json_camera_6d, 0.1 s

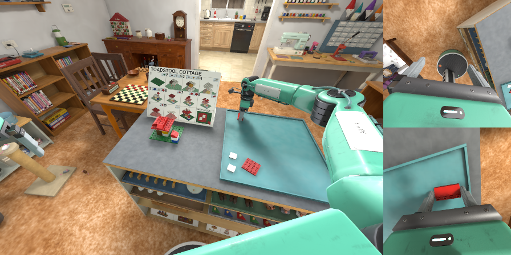R 306 -76 863, 0 73 68, 32 -65 69, 65. L -449 87 337, 0 73 68, 81 -39 43, 110. Base. Camera 559, 0 -73 -68
{"right": {"position": [0.306, -0.076, 0.863], "rotation": [-0.949, -0.216, 0.230, 0.315, -0.646, 0.695], "gripper": 0.065}, "left": {"position": [-0.449, 0.087, 0.337], "rotation": [-0.581, -0.554, 0.597, 0.814, -0.393, 0.427], "gripper": 0.110}, "base": [0.000, 0.000, 0.000]}

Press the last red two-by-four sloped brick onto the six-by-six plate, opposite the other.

{"right": {"position": [0.305, -0.076, 0.863], "rotation": [-0.949, -0.215, 0.230, 0.315, -0.646, 0.695], "gripper": 0.025}, "left": {"position": [-0.449, 0.087, 0.337], "rotation": [-0.581, -0.554, 0.597, 0.814, -0.394, 0.427], "gripper": 0.110}, "base": [0.000, 0.000, 0.000]}
